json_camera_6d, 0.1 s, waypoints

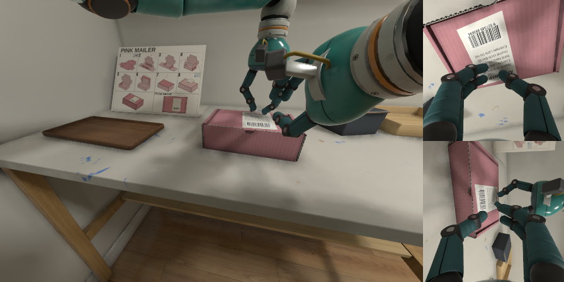R 125 -65 256, -6 -2 100, 10 -99 -2, 21, tips 0 -19 145, 12 18 147, -12 19 146. L 128 -91 374, -1 88 47, -84 -26 48, 17, tips 0 17 144, 12 -17 145, -12 -18 145. Base. Head 12 28. Camera 987, 0 -88 -47
{"right": {"position": [0.125, -0.065, 0.256], "rotation": [-0.993, -0.099, -0.058, 0.101, -0.995, -0.018], "gripper": 0.021, "thumb": [0.000, -0.019, 0.145], "index": [0.012, 0.018, 0.147], "middle": [-0.012, 0.019, 0.146]}, "left": {"position": [0.128, -0.091, 0.374], "rotation": [-0.546, 0.387, -0.743, -0.837, -0.260, 0.481], "gripper": 0.017, "thumb": [0.000, 0.017, 0.144], "index": [0.012, -0.017, 0.145], "middle": [-0.012, -0.018, 0.145]}, "base": [0.000, 0.000, 0.000], "head": [0.210, 0.487]}

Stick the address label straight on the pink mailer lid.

{"right": {"position": [0.205, -0.082, 0.247], "rotation": [-0.988, -0.121, 0.095, 0.129, -0.989, 0.074], "gripper": 0.020, "thumb": [0.000, -0.019, 0.145], "index": [0.012, 0.018, 0.146], "middle": [-0.012, 0.019, 0.146]}, "left": {"position": [0.120, -0.071, 0.355], "rotation": [-0.546, 0.388, -0.742, -0.838, -0.258, 0.481], "gripper": 0.028, "thumb": [0.000, 0.023, 0.146], "index": [0.012, -0.022, 0.147], "middle": [-0.012, -0.022, 0.146]}, "base": [0.000, 0.000, 0.000], "head": [0.223, 0.479]}
